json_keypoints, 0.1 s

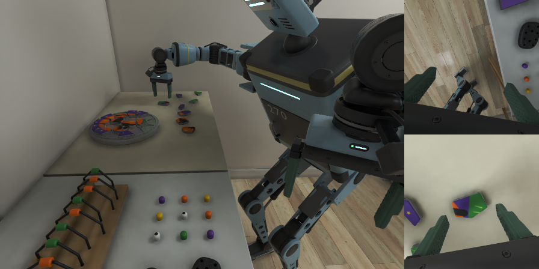R 375 -645 54, 0 0 -100, 72 -70 0, 77. L 392 363 201, 0 0 -100, 61 -79 0, 110. Base. Camera 667 497 439, -37 -80 -48, -91 42 1
{"right": {"points": [375.8, -645.2, 174.1, 340.6, -611.6, 54.2, 410.0, -678.8, 54.0]}, "left": {"points": [392.4, 363.2, 321.2, 431.4, 311.4, 201.1, 352.5, 414.7, 201.3]}, "base": [0.0, 0.0, 0.000]}

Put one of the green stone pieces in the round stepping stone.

{"right": {"points": [374.9, -644.7, 166.1, 340.3, -610.5, 46.2, 408.5, -678.9, 46.0]}, "left": {"points": [392.0, 363.3, 321.2, 431.1, 311.4, 201.2, 352.1, 414.7, 201.3]}, "base": [0.1, -0.3, 0.000]}
